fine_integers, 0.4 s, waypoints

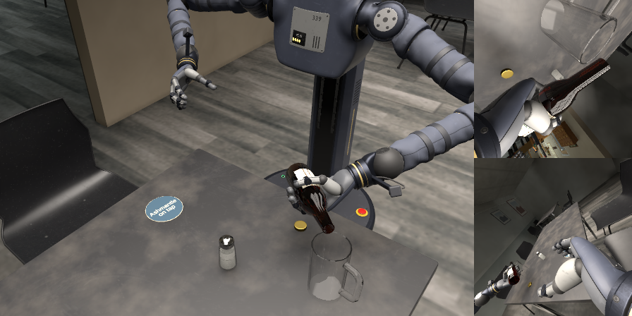R 452 -154 202, 17 97 -18, 99 -17 0, 88, tips 15 -5 124, 21 98 126, 4 98 125, -12 98 122, -28 97 106. L 602 276 156, 68 -65 34, -37 11 92, 17, tips 16 -26 121, 20 -62 123, 3 -53 124, -12 -57 120, -28 -75 109. Camera 1232 648 787, -61 -52 -59, -63 77 -3
45180,-15353,20214,-14748,-12444,-12387,8809,1512,-495,12436,2090,9804,12567,380,9824,12513,-1217,9828,12175,-2781,9745,10593,60194,27605,15635,12059,3903,8536,1655,1559,-2614,12127,2042,-6231,12279,303,-5305,12374,-1223,-5730,11967,-2770,-7467,10869

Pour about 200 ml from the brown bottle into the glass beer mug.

45120,-15361,20243,-14743,-12450,-12392,8799,1517,-493,12438,2084,9802,12569,384,9840,12513,-1213,9845,12173,-2807,9900,10563,60232,27664,17166,11541,5216,7574,79,1936,-6179,10742,1972,-4335,11682,484,-4085,11929,-1217,-5591,11951,-2761,-7054,10953
